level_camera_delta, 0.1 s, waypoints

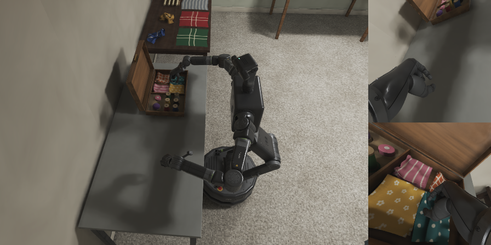R -108 1507 1647, -2 98 -18, -99 0 11, 13, tips 15 27 124, 15 67 125, 6 43 74, -10 40 66, -21 40 59. L -107 1402 773, 0 100 0, 61 0 -79, 5, tips 15 -32 124, 16 -61 125, 7 -44 74, -9 -41 66, -21 -39 60. Base. Camera 2336, -1 78 62, 100 2 0

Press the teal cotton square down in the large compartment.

R499501497500500500501t500500500i500500500m500500500r500500500l500500500 L499500500500500501501t500500500i500500500m500500500r500500500l500500500 B500499500
